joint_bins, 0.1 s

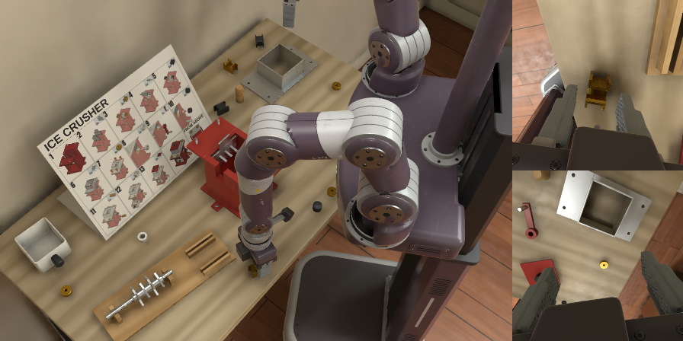R joints 43 21 11 112 0 36 -43, 322 -433 272, 0 0 -100, 0 -100 0, 94. L joints 1 19 74 88 19 0 20, 299 191 42, -2 0 -100, 64 -77 -1, 46. Torso joints 825. Base. Camera 186 820 1364, 10 -55 -83, -98 -18 0

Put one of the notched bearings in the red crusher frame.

128 128 128 128 128 128 128 255 129 130 133 121 128 128 128 124 128 128 128 128
